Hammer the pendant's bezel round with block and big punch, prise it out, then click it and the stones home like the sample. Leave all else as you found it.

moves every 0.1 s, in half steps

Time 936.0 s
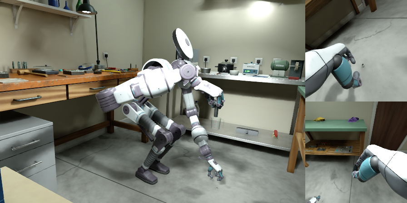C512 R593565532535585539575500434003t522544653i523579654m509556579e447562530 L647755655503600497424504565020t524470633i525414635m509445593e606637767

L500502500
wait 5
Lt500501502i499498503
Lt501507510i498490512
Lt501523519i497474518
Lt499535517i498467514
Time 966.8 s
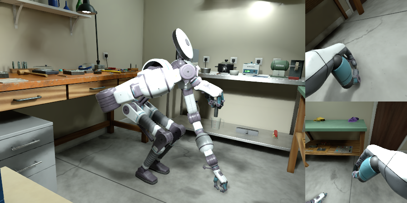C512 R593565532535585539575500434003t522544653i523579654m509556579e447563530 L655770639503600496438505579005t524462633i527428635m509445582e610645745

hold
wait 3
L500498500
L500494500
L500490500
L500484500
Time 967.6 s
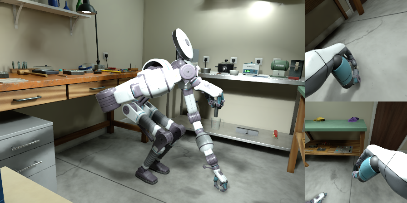C512 R593566532535585539575500434003t522544653i523579654m509556579e447563530 L655769639503600497438505579005t524462633i527428635m509445582e610645746

L500482500
L500484500
L500488500
Rt503526490 L500490500
hold
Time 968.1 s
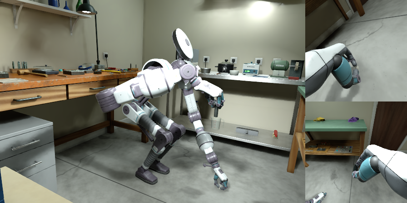C512 R593565532535585539575500434003t521544653i523579654m509556579e447563530 L655765639504600496438505579005t524462633i527428635m509445582e611643749

hold
hold
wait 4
L500498500503500498500
L499496498508502493500
L498494497515506487500
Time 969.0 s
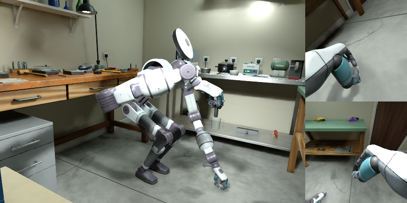C512 R593565532535585539575500434003t521544653i523579654m509556579e447563530 L655765639506600499439504579005t524462633i527428635m509445582e611643749

L496494498521510481500
L497492495524510477500
L497492495526510476500e497508479
L494492494527510475500
L497492495527510475500
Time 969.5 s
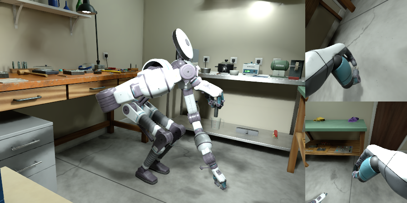C512 R593566532535585539575500434003t521544653i523579654m509556579e447563530 L655763639526594520447497585005t524462633i527428635m509445582e609646744

L497492495527510475500
L498494497527512475500
L496496498527512478500
L495496499526512476500e495506468
L494496497525514474500
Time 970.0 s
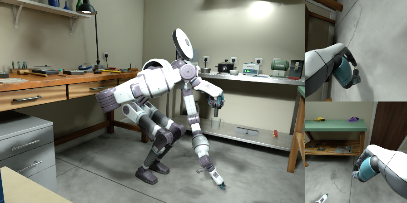C512 R593565532535585539575500434003t521544653i523579654m509556579e447562530 L655760639549579537455487588005t524462633i527428635m509445582e607648736

L496500498523514475500
L495500496520516475500
L496502498520518475500
L493504500520518475500
L495502499520520475500
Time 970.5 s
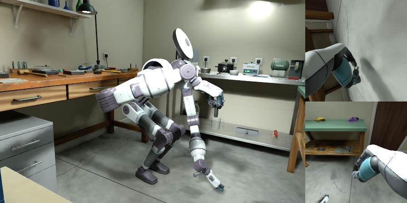C512 R593566532535585539575500434003t521544653i523579654m509556579e447562530 L655760638572556541465479591005t524462633i527428635m509445582e605650729

L496502500520520475500
L497502499520518475500
L497504499518518476500e499504475
L498504501518518476500
L497504502518518476500
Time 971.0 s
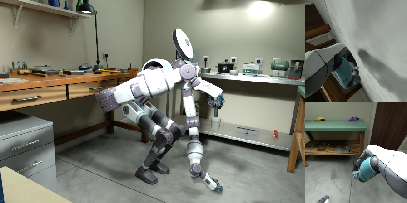C512 R593566532535585539575500434003t521544653i523579654m509556579e447563530 L655759638589530535475469592005t524462633i527428635m509445582e604651722

Rt505526489 L497502502518516478500
L498502501513512483500
L500502500508508491500
L499500498504504495500
hold
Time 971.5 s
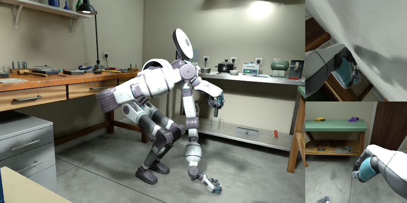C512 R593566532535585539575500434003t522544652i523579654m509556579e447563530 L655759638595514528479462590005t524462633i527428635m509445582e602651718

L500500500
hold
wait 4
L500502500
L500504500
L500506500
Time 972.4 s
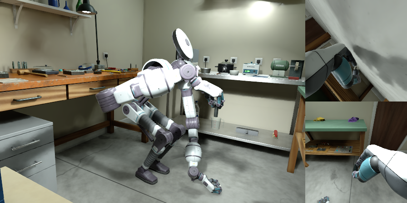C512 R593566532535585539575500434003t522544652i523579654m509556579e447563530 L655760638595514528479462590005t524462633i527428635m509445582e602651718

L500508500
L500508500
L500508500t500495498i500504499m500500499
L500508500
L500508500
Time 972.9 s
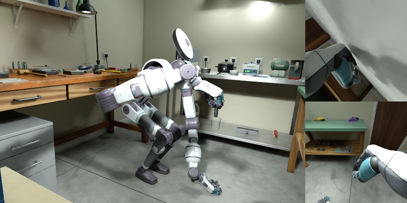C512 R593566532535585539575500434003t522544652i523579654m509556579e447563530 L655762638595514528479462590004t524461633i527428636m509445581e601652716

L500508500
L499506498
L500504500
L501504502
L500500500t500496498
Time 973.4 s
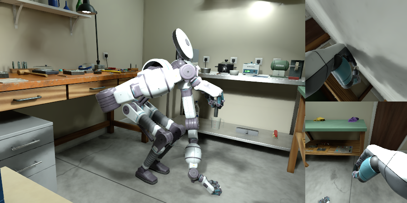C512 R593565532535585539575500434003t522544652i523579654m509556579e447563530 L655763638595514528479462590004t524461633i527428636m509445581e600652714

hold
hold
hold
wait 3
Lt500498499i500502499
L499500503t500501500i500499500
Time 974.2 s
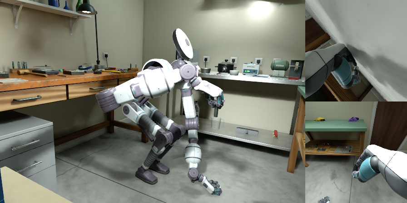C512 R593566532535585539575500434003t522544652i523579654m509556579e447563530 L655763638595514528479462590005t523462633i527428636m509445581e600652714

hold
L500500500t500501500
Lt500502500i500499500
Lt500502500i500498500
Lt500505500i499493500m500500501
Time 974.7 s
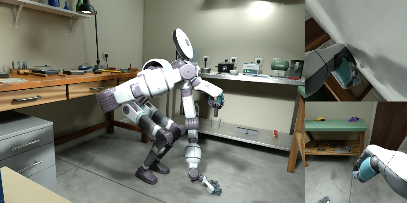C512 R593565532535585539575500434003t522544652i523579654m509556579e447563530 L655763638595514528479462590008t523464633i527426636m509445581e600652715

Lt501506500i499487499m500501506
L500500500t501504500i499488499m500500507
Lt501500500i499491499m500500508
Lt500498500m500500506
hold
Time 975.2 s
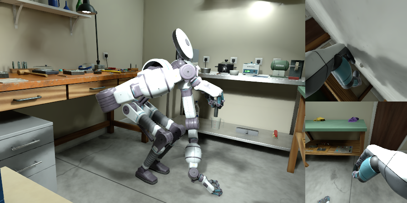C512 R593565532535585539575500434003t522544652i523579654m509556579e447563530 L655763638595515528480462590017t524467633i525414635m509446591e601652715

Li500498500m500500502
Li500499500
L498500497i500500501
hold
Li500501500
L497500499i500501500
Li500501500
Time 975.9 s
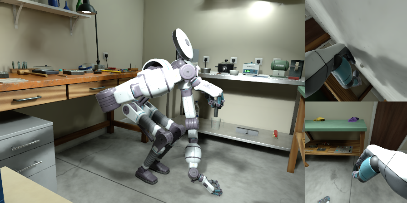C512 R593566532535585539575500434003t522544652i523579654m509556579e447563530 L655762638595514528479462590015t524466633i525415635m509446592e601652715

Li500501500
L500500500
Li500501500
Li500501500
hold
Li500501500
Li500501500
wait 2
L500496500t500502500i500499500
L500490500
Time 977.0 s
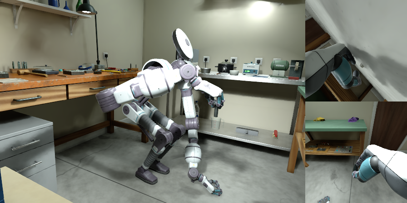C512 R593566532535585539575500434003t522544652i523579654m509556579e447563530 L655762638595514528479462590015t524467633i526417635m509446592e601652715

L500486500496498505500t500501500
L503486501493496511500i500499500
L504490502488494519500
L504494502484492525500
L505496504482490529500
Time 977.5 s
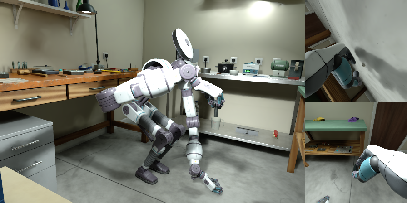C512 R593566532535585539575500434003t522544652i523579654m509556579e447563530 L655760639591529530480467592016t524468633i526416635m509446592e604651724

L505496504480490530500
Rt504526490 L504498507480490530500
L506498506480490530500
L506498506480490530500e526486538
L507498505480490530500
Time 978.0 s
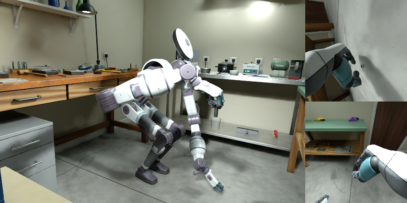C512 R593566532535585539575500434003t522544652i523579654m509556579e447563530 L655760640575559530478479595016t524468633i526416635m509446592e609647736

L507498505480492530500
L506498506480492530500
L508500509481490532500
L507502508481490532500
L508500507480490530500
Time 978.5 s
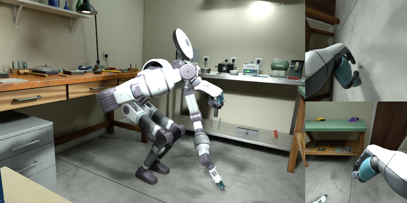C512 R593565532535585539575500434003t522544652i523579654m509556579e447563530 L656761641552582523474490596016t524468633i526416635m509446592e615643745

L508500509480490530500
L509500508481490532500
L509502508481490532500e532478519
L508502507480490530500e532478516
L509502508480490530500
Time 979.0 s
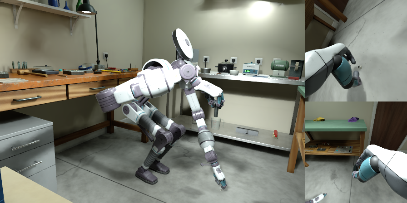C512 R593565532535585539575500434003t522544652i523579654m509556579e447563530 L657762643526596510466499594016t524468633i526416635m509446592e622638751

L507504508480490530500
L508504509482492529500
L507502508485494522500
L506500506490494515500
L500502504496498509500
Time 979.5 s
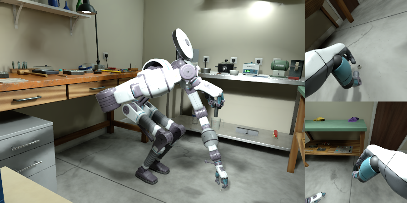C512 R593566532535585539575500434003t522544652i523579654m509556579e447563530 L658763644503600497459504591016t524468633i526416635m509446592e628634753

L502500499
L502500499500500500500
hold
hold
hold
hold
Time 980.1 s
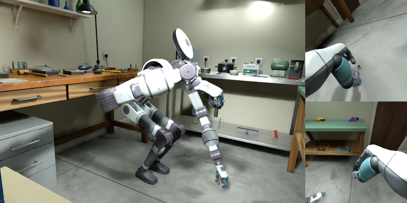C512 R593566532535585539575500434003t522544652i523579654m509556579e447563530 L658763644502600496459504591016t524468633i526416635m509446592e629634752

L500504493
L500510488
L502516483
L502520483
L501518486
